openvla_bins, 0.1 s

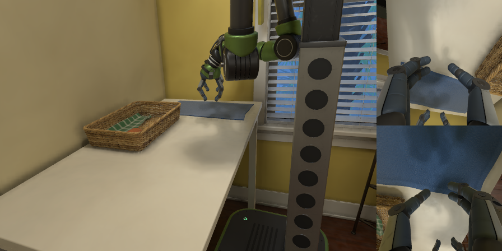R 129 -197 1365, 5 93 36, 99 1 -15, 34, tips 0 -26 146, 12 25 146, -12 25 146. L 105 -129 1183, 5 93 36, -99 0 15, 34, tips 0 26 146, 12 -25 146, -12 -25 146. Base. Camera 1220, -7 -93 -35

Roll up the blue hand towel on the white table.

129 128 129 128 128 128 68 128 128 128 128 128 128 128 128 128 129 128 129 128 128 128 69 128 128 128 128 128 128 128 128 128 120 118 118
